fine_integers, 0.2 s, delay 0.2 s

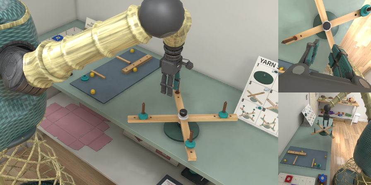R 617 -323 211, -1 -1 -100, -94 -35 1, 40. Base. Camera -236 -1224 1109, 49 63 -60, 80 -59 2
61693,-32252,21082,25684,-17866,40,4041,0,0,0

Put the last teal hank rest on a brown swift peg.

62968,-21344,18347,27436,-15183,-42,4042,5,1,3
